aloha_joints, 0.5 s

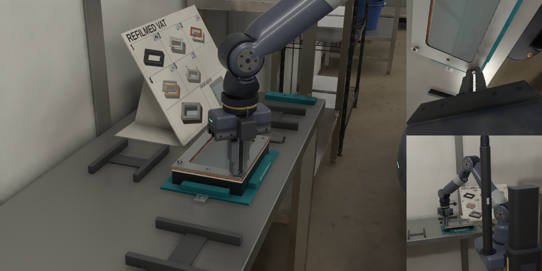R joints -36 47 77 0 56 86, 473 299 923, 0 0 -100, -76 -64 0, 8. Torso joints 534. Base. Camera 220 1150 1382, 33 -85 -40, -94 -35 -1
[-0.625, 0.820, 1.341, 0.001, 0.978, 1.495, 0.08, 0.534, 0.000, 0.000, 0.000]

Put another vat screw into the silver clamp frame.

[-0.624, 0.819, 1.348, 0.001, 0.964, 1.494, 0.20, 0.533, 0.000, 0.000, 0.000]
